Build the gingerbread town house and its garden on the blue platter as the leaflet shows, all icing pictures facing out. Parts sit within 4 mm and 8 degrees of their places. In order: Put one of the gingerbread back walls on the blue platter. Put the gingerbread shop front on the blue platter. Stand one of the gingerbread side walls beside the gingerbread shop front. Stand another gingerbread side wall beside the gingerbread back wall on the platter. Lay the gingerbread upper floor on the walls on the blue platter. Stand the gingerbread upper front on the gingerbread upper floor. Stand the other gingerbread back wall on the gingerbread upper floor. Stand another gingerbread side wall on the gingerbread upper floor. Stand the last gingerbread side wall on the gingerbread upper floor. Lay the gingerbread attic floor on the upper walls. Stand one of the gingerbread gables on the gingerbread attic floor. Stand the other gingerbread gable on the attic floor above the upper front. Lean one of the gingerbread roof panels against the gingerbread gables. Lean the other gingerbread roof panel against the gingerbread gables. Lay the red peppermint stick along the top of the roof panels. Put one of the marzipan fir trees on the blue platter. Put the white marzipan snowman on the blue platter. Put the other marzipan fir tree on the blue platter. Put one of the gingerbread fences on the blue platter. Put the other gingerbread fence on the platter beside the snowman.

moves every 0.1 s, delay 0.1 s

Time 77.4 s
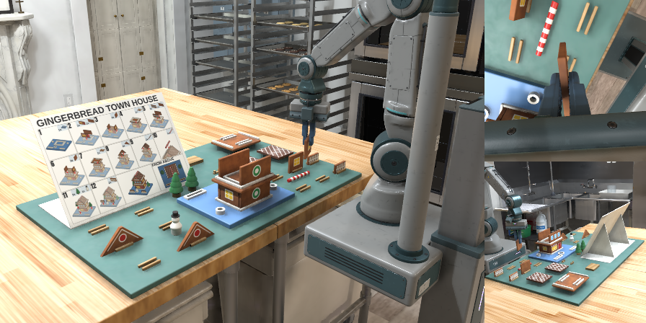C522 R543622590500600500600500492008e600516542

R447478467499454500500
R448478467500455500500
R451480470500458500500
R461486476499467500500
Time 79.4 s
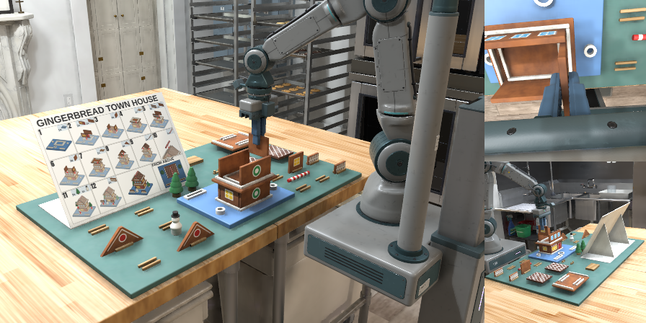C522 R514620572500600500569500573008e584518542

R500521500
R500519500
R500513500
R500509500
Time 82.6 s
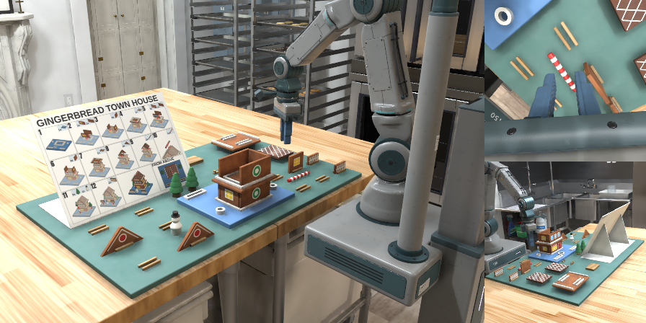C522 R539630611500600499458500591022e577520554

R520516530501472500500
R512514519501482500500
R505512509501491500500
R502510503
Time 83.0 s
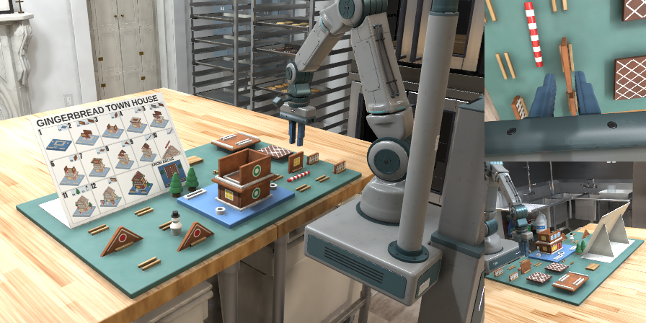C522 R546637623500600500428500569022e574523561

R500506500
hold
hold
R500500500
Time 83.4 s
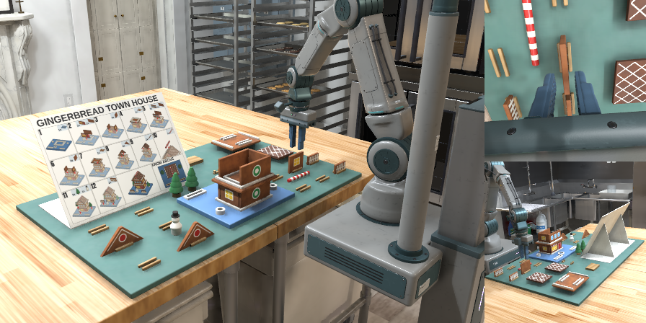C522 R546639623500600500428500569022e573523562

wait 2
R500503500
R500506500
R500510500
R500514499
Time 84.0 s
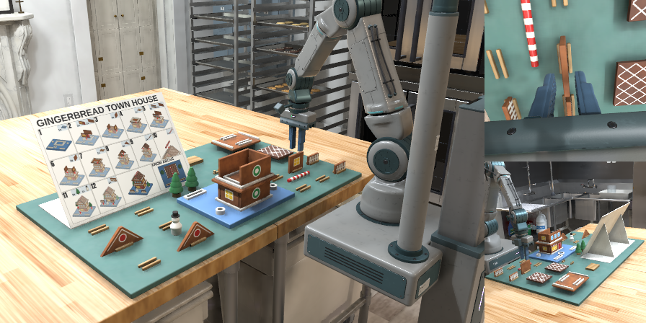C522 R546641623500600500428500569022e572524563

R500517500
R500518500
R500515500
R500510500
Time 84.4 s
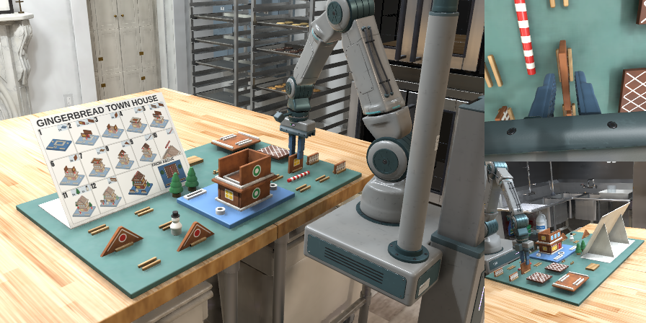C522 R546649623500600500428500569022e569526567

R500505500
R500502500
hold
hold
R500500500499500500486
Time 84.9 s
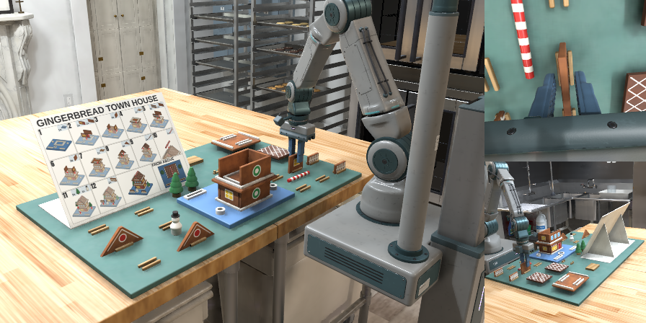C522 R546650623500600500428500569022e568527568

hold
hold
hold
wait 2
R500493500
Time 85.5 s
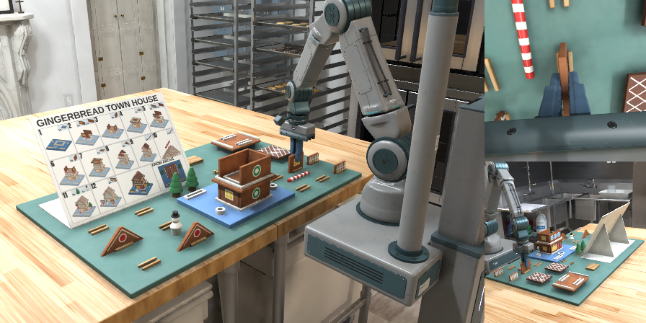C522 R546650623500600499428500569007e568527568

R499485499500501500500
R496473493500504500500
R490462486500509500500
R481453474501517500500
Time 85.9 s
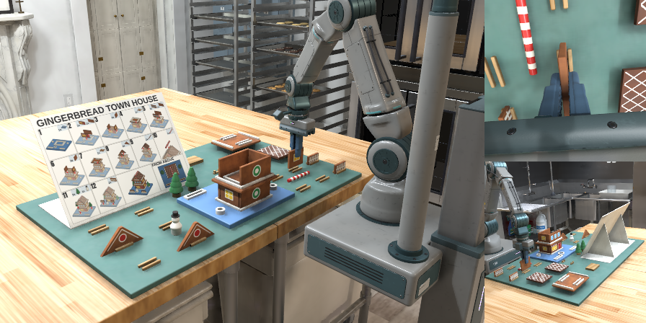C522 R545642621500600499431500572007e573523561

R473450462500524499500
R467450454500528499500
R464453451500531500500
R463462449499533500500
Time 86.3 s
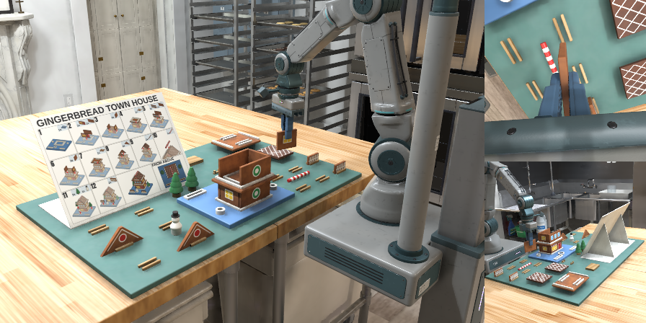C522 R532620604500600501461499592007e586518546

R462473448499533500500
R461485448499533500500
R461493448499533500500
R462497448499533500500
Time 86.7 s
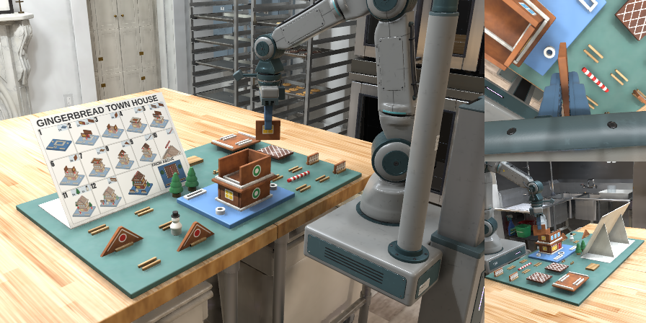C522 R517610582500600501509499600007e587517542

R462499449500532500500
R464499451500531501500
R467499454499529501500
R475501464499523501500
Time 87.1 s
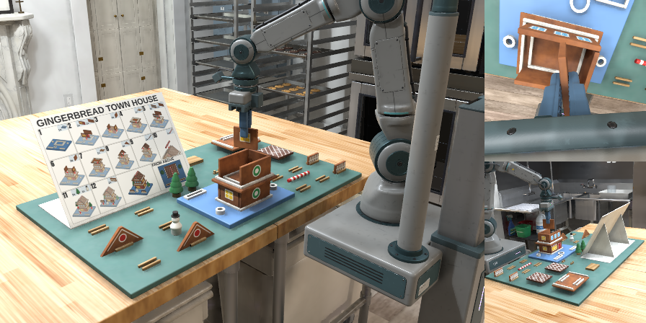C522 R501609561500600501553499585007e579518540

R483504476499515500500
R491506488500508500500
R497507496
R499505500
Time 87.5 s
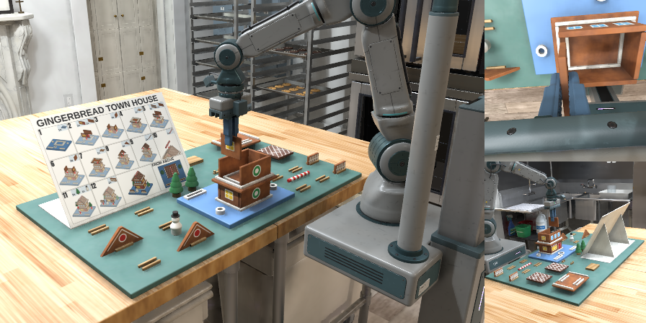C522 R494611551500600501569499572007e575519539

R500502501499500501500
hold
hold
hold
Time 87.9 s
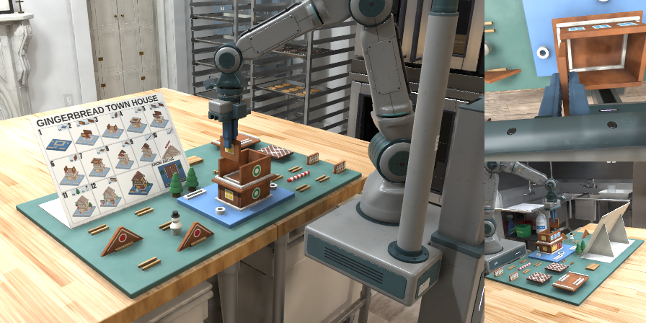C522 R494612552500600500569500572007e575519539

R500503500
R500505500
R501506500e496501496
R501505500
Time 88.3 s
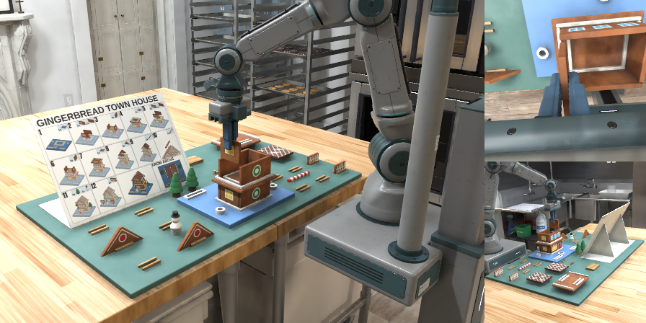C522 R494614552500600500569500572007e574520538

R500507500
R500511501
R500517500
R500520500
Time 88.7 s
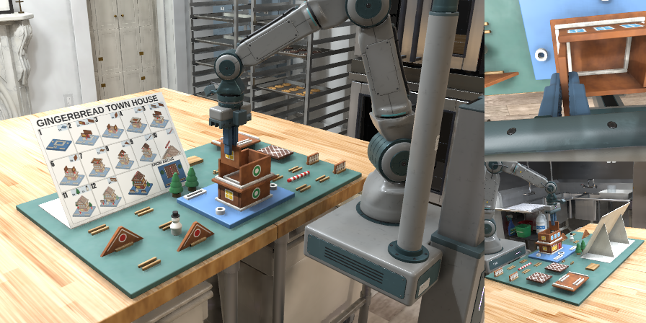C522 R494619552500600500569500572007e572520538

R500520500
R500518500
R500514500
R500509500
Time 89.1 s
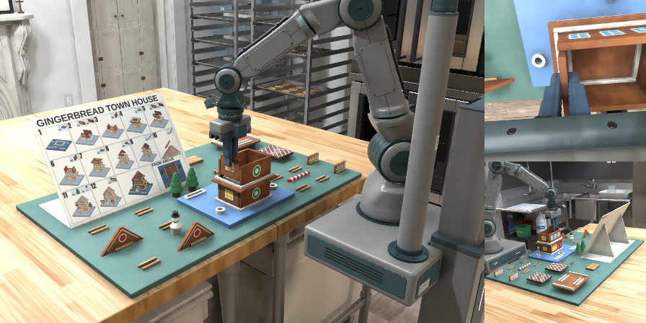C522 R494627552500600500569500572007e568521538

R501508500
R500507500
R500504500
hold
